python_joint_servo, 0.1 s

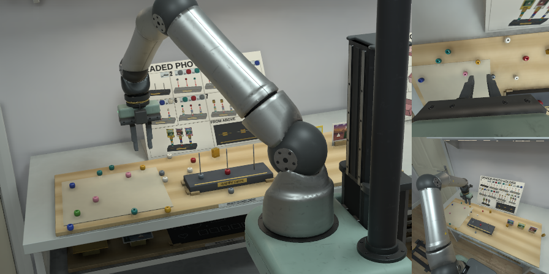R joints 45 42 -27 88 21 55 10, 302 -517 99, 0 0 -100, -100 -3 0, 28. Torso joints 492. Base. Camera 416 990 682, -18 -92 -36, -97 22 -6
arm.servo_j([0.792, 0.741, -0.464, 1.532, 0.375, 0.964, 0.174])
arm.gripper.move(0.028)
torso.move(0.492)
base.move(0.000, 0.000, 0.000)

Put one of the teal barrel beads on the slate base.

arm.servo_j([0.796, 0.863, -0.445, 1.335, 0.393, 1.029, 0.234])
